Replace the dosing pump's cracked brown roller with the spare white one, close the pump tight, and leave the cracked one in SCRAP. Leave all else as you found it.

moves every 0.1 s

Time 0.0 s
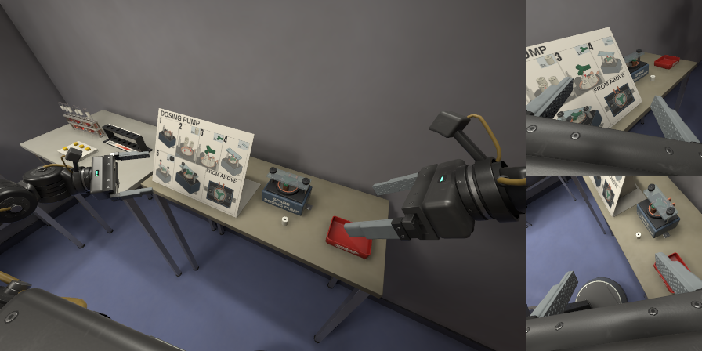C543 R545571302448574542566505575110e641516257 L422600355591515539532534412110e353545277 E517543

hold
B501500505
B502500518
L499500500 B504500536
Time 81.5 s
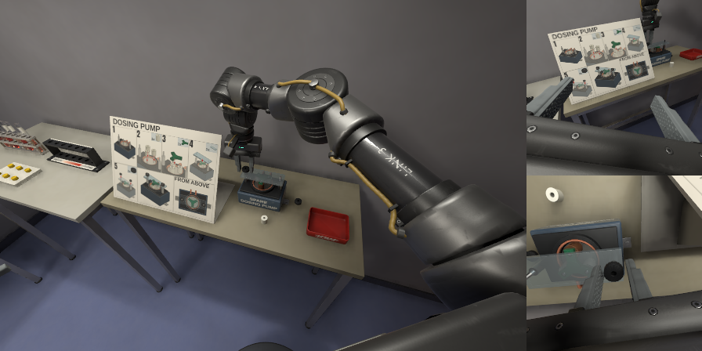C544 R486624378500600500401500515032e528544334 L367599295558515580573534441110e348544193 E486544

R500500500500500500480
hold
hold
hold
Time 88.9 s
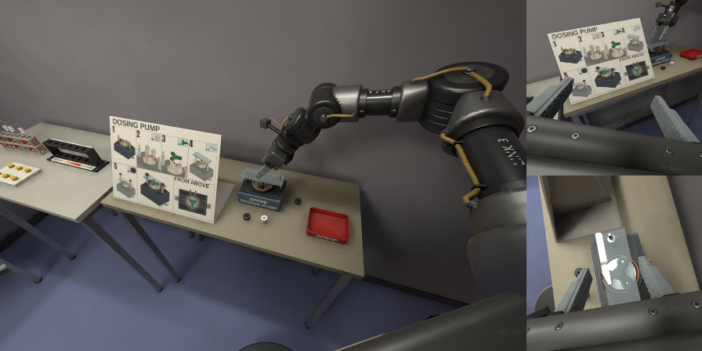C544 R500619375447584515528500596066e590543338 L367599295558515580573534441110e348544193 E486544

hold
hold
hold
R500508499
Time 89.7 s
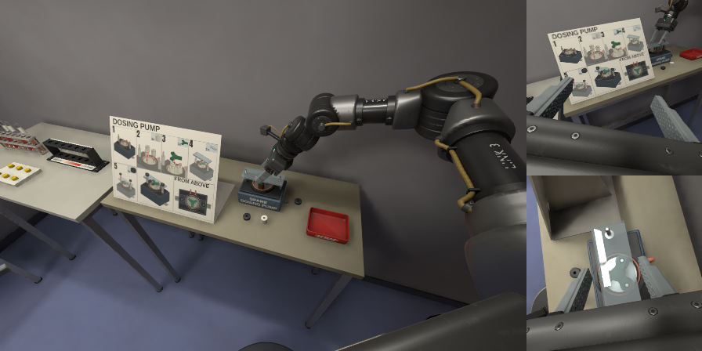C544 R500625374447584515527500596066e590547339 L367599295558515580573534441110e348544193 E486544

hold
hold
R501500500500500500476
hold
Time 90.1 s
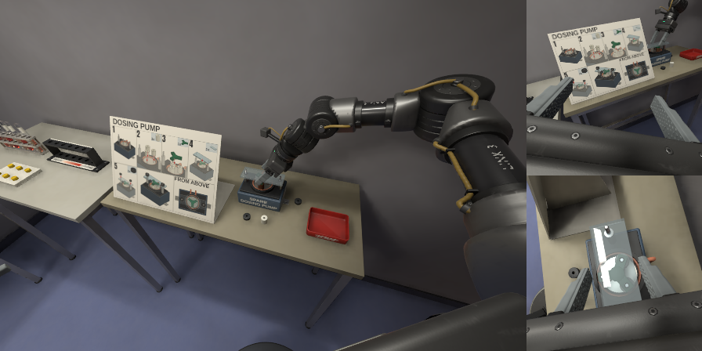C544 R500626374447583515527500596066e590547339 L367599295558515580573534441110e348544193 E486544

hold
R500500500
hold
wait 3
R500493500
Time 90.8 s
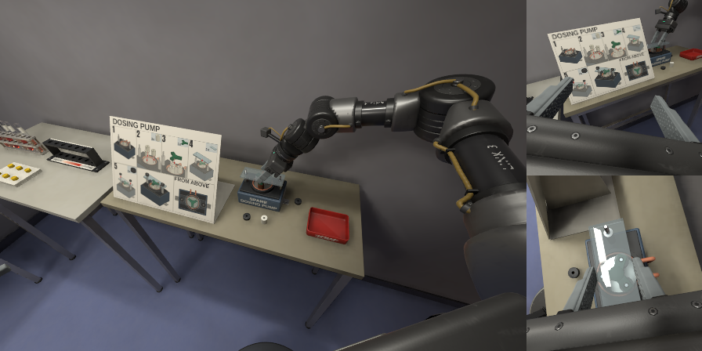C544 R500626374447583515527500596051e590547339 L367599295558515580573534441110e348544193 E486544

R500485500
R500478500
R503477501
R518480506
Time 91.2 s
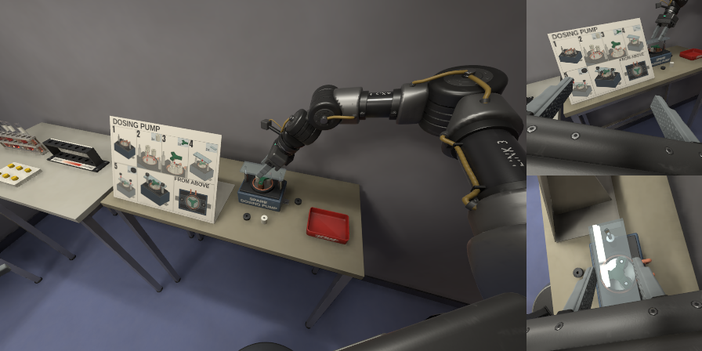C544 R501618375447583515527500596051e591543338 L367599295558515580573534441110e348544193 E486544

R534486513
R549497518
R556505521
R558511521e531504487
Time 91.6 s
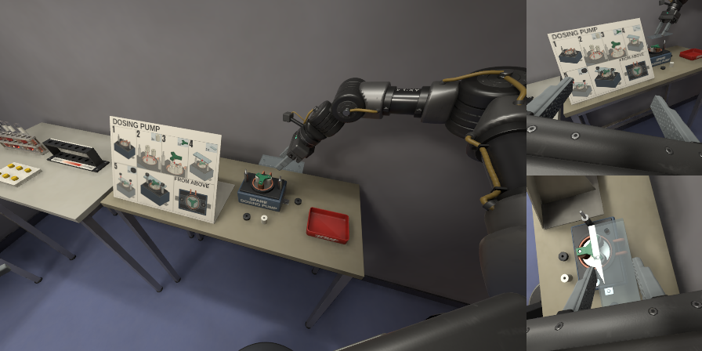C544 R516617381447583515527500596051e602543334 L367599295558515580573534441110e348544193 E486544

R555516520
R548527518
R539539515
R527551510
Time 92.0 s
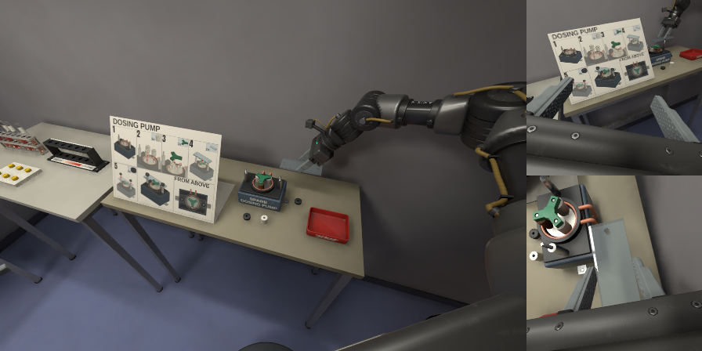C544 R536629389447583515527500596051e610548331 L367599295558515580573534441110e348544193 E486544

R515556506
R506554502
R501547500
R500534499
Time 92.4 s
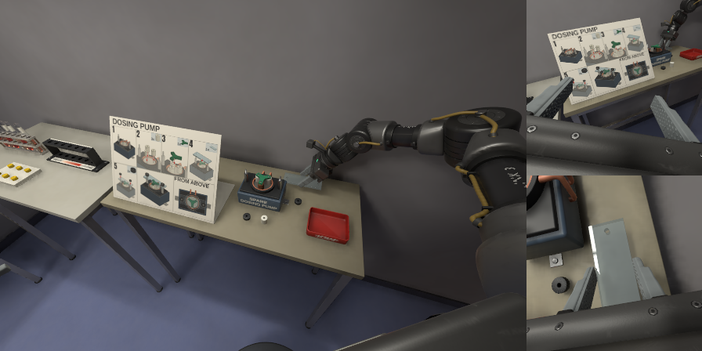C544 R539649390447583515527500596051e608559332 L367599295558515580573534441110e348544193 E486544

R499522499
R500510500
hold
hold
R500501500500500500515
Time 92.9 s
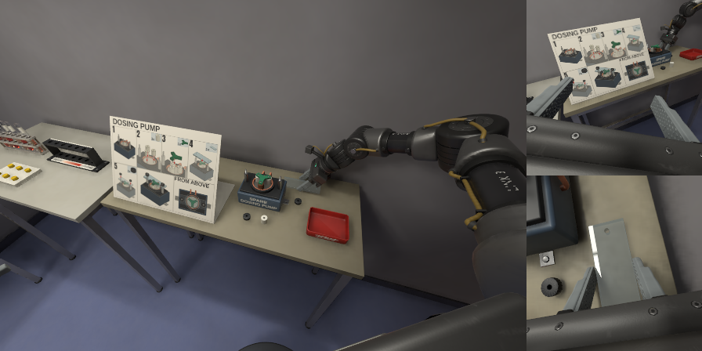C544 R539653390447583515527500596051e607563333 L367599295558515580573534441110e348544193 E486544

hold
hold
hold
R500499500
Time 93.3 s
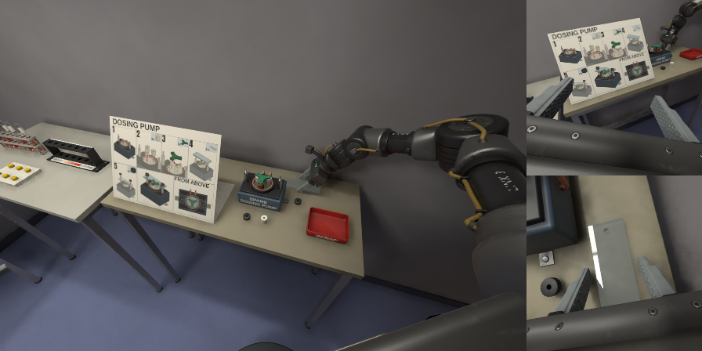C544 R539653390447583515527500596066e606563333 L367599295558515580573534441110e348544193 E486544

R500489500500501500500
R500475500500503500500
R499457501500507500500
R496447499499511499461e511466495
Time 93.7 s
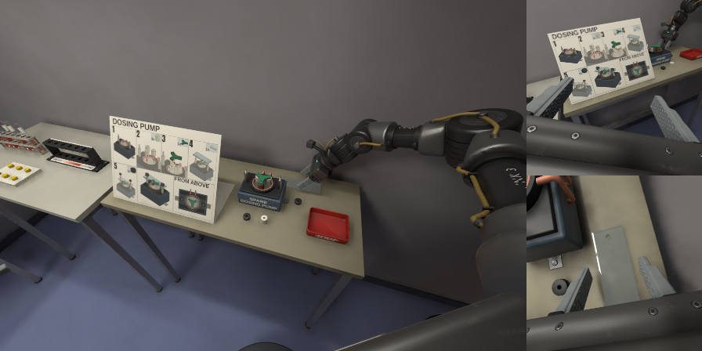C544 R539645390448583517531500595066e609559331 L367599295558515580573534441110e348544193 E486544

R486445497499513498500
R473450493499514498500
R459463490499515498500
R450474488499515499500
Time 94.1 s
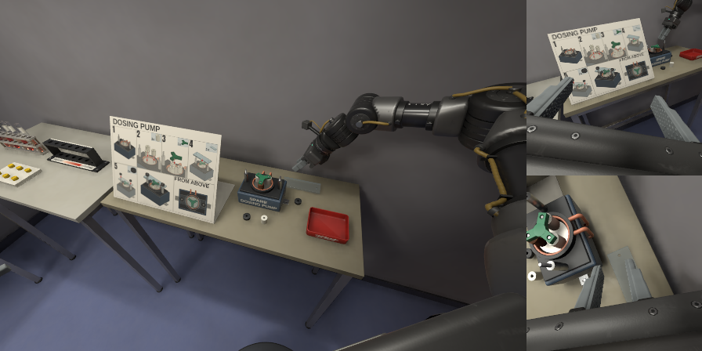C544 R530626388453585526548500588027e608547332 L367599295558515580573534441110e348544193 E486544

R445484486499515499500
R444488485499513499500
R443490484499512499500e448488516
R447493485499512499500
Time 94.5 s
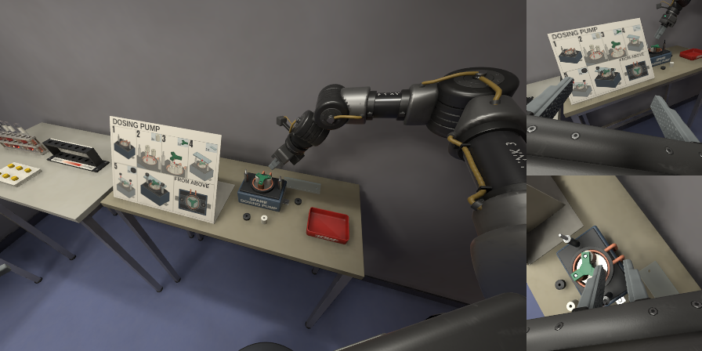C544 R511621382459586532562500579027e592543338 L367599295558515580573534441110e348544193 E486544

R460500489500510499500
R476507494500508499500
R490508497
hold
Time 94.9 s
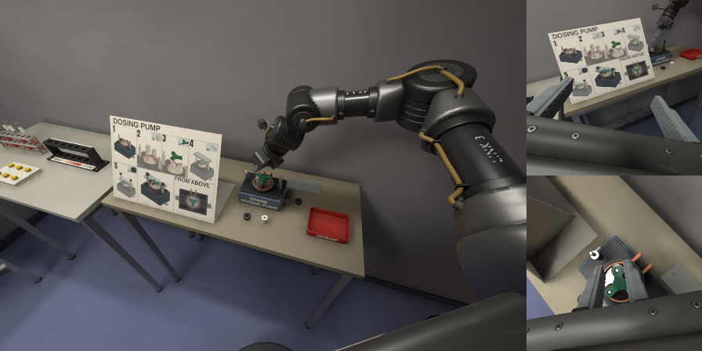C544 R497621378465586536572500570027e579542340 L367599295558515580573533441110e348544193 E486544

hold
hold
hold
R500508500
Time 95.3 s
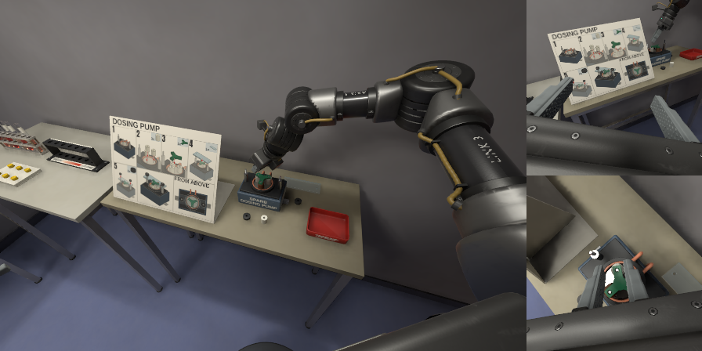C544 R497621378465586536572500570027e579542341 L367599295558515580573534441110e348544193 E486544

R501516501
R501519501
R500515501
R500509500
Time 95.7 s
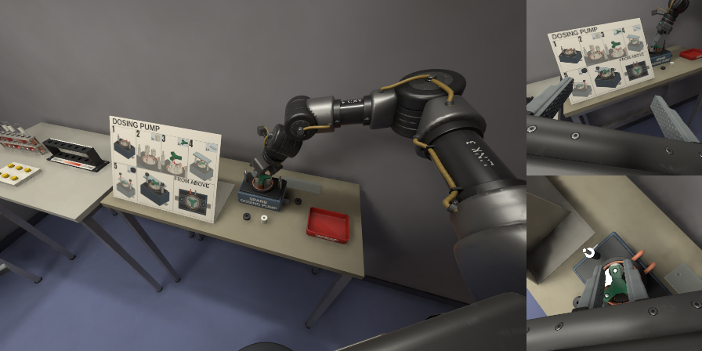C544 R497627378465586536572500570027e578546341 L367599295558515580573534441110e348544193 E486544

hold
hold
R500500499500500500481
hold
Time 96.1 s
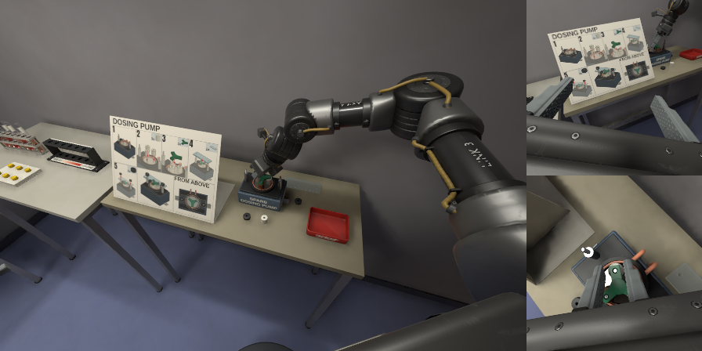C544 R497628379465586536572500570027e578547341 L367599295558515580573534441110e348544193 E486544

R500500500
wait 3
R500500500500500500495
hold
hold
R500492500
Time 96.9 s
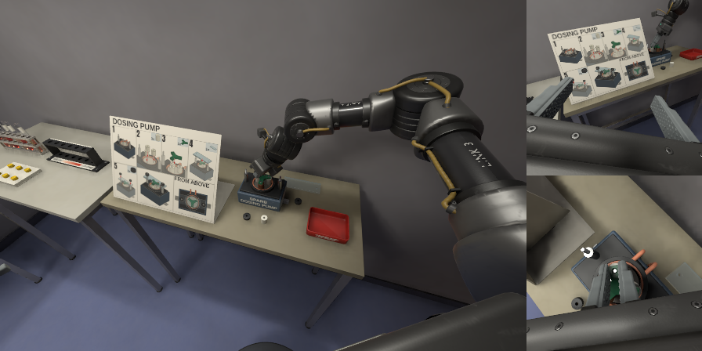C544 R497628379465586536572500570013e578547341 L367599295558515580573534441110e348544193 E486544

R501483499
R505469495
R512462489
R526470478e529475490
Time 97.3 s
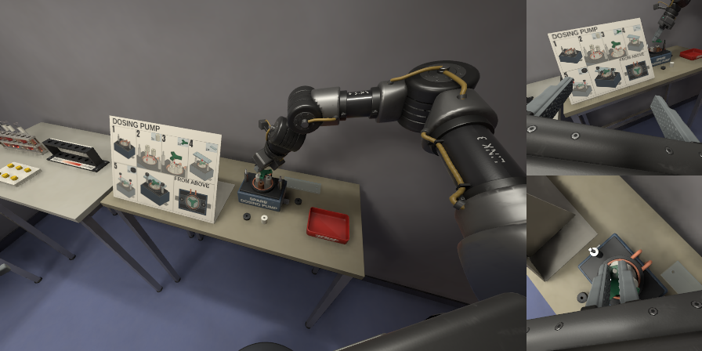C544 R499619377465586537572500570013e582541340 L367599295558515580573533441110e348544193 E486544

R538487468
R545506463
R545520463
R539534467
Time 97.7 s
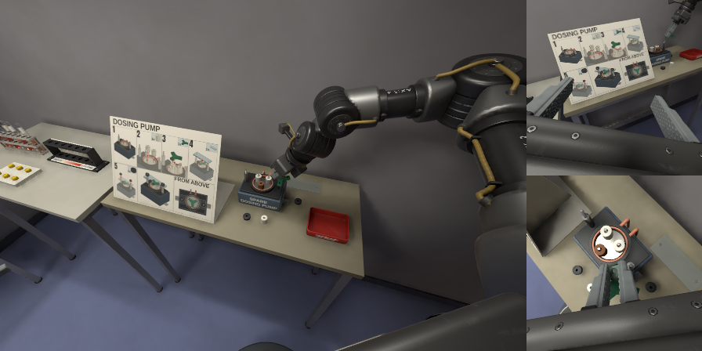C544 R514618364465586537572500570013e597539335 L367599295558515580573534441110e348544193 E486544

R531544473
R520553482
R511558490e509541499
R505556496e502538500
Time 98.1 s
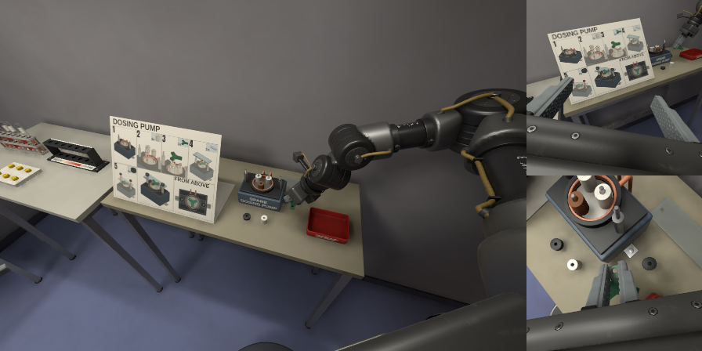C544 R523637356465586536572500570013e605553334 L367599295558515580573534441110e348544193 E486544

R502549499
R501535500
R500522500
R500510500
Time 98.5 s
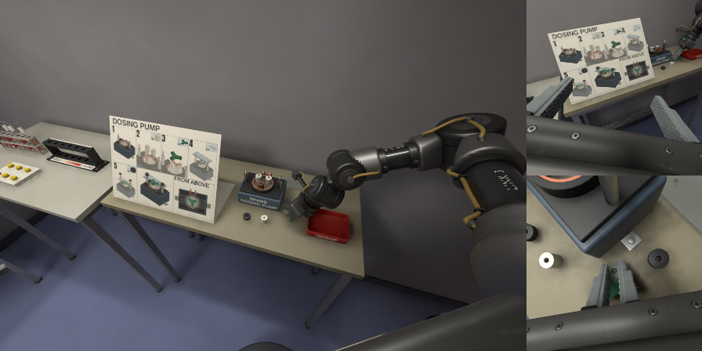C544 R524652356465586536572500570013e605563333 L367599295558515580573534441110e348544193 E486544

hold
R500501500
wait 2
R500501500500500500514
hold
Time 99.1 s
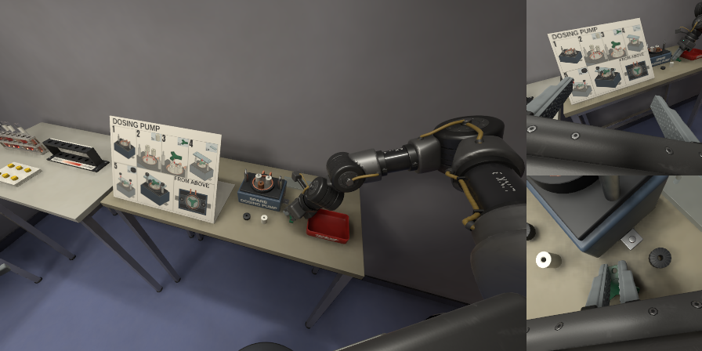C544 R524653356465586536572500570013e605564333 L367599295558515580573534441110e348544193 E486544

hold
hold
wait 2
R500495500500501500500
R500485501500503500500
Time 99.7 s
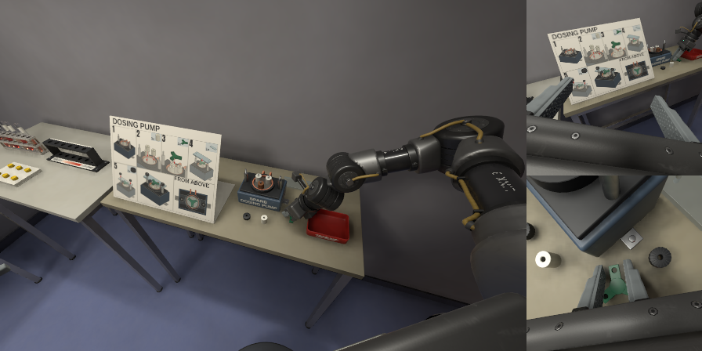C544 R524652356465586536572500570027e605564333 L367599295558515580573534441110e348544193 E486544

R500472501499507500500
R500460501499512500500
R498453503499516499505e477458510
R493451506500519499500e467453511
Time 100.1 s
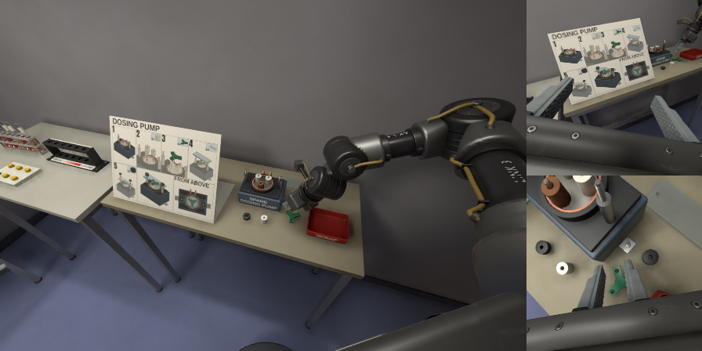C544 R524639357470587540581501559031e602554335 L367599295558515580573534441110e348544193 E486544

R487456509499520499500e458453511
R482463511499520499500e451462510
R476469514499520499500e447466508
R471473517499519499500e444473506
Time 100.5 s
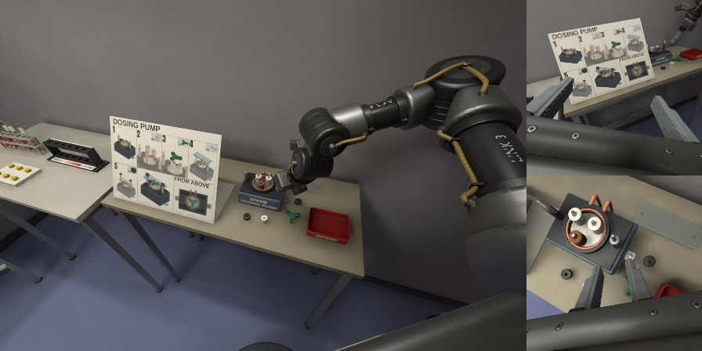C544 R517624361482587545593501536032e585538339 L367599295558515580573534441110e348544193 E486544

R467479518499519499500e441476503
R466484518499519499500e439476499
R469494516499519499500e443486498
R474504514499518500500e450495497
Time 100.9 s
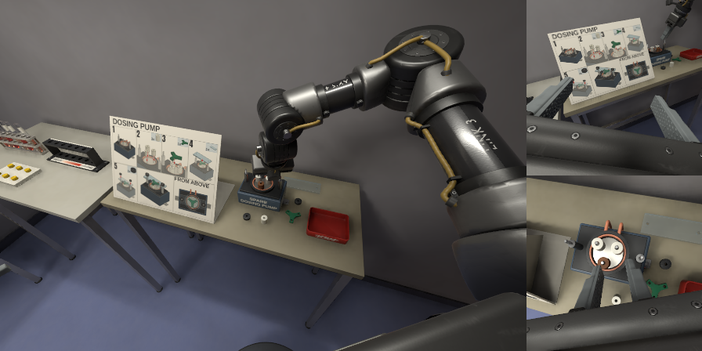C544 R506618366493588547599500515032e563530339 L367599295558515580573534441110e348544193 E486544

R483514510499516500500e458501497
R492520506500512500500e469505498
R497517503500508500500
hold
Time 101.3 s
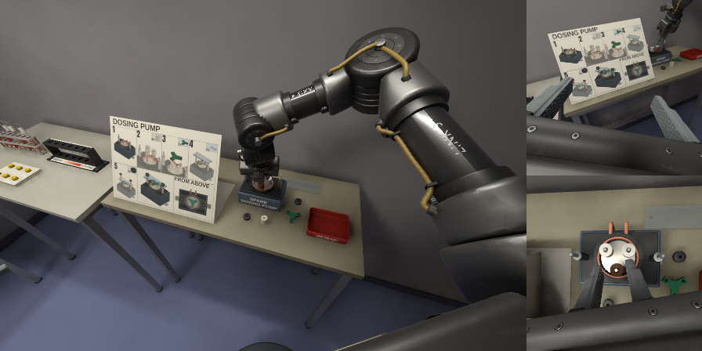C544 R500624370503589546600500494032e550532338 L367599295558515580573534441110e348544193 E486544

R500502500
hold
hold
R501508500
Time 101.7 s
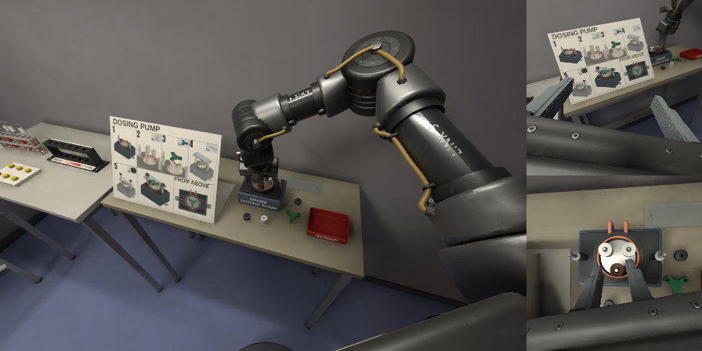C544 R500625370503589546600500493032e549532338 L367599295558515580573534441110e348544193 E486544

R501516500
R501520500
R500515500
R500509500
